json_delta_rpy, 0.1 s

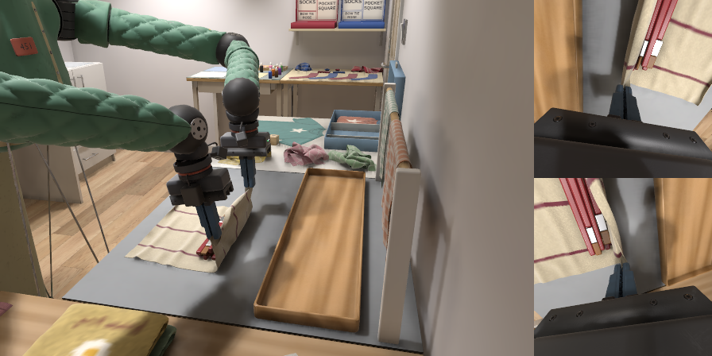R 683 -349 84, 21 -2 -98, 97 -14 21, 3. L 716 -104 89, 7 -1 -100, -99 14 -7, 2. Base. Camera 875 -1063 494, -11 92 -38, 99 12 -1

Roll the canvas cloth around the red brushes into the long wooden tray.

{"right": {"position": {"x": -5.6, "y": 0.7, "z": -0.6}, "rotation": {"roll": -0.1, "pitch": -0.8, "yaw": 0.0}, "grip": 0.03}, "left": {"position": {"x": -5.7, "y": 0.6, "z": -0.6}, "rotation": {"roll": 0.0, "pitch": -1.5, "yaw": 0.0}, "grip": 0.05}}
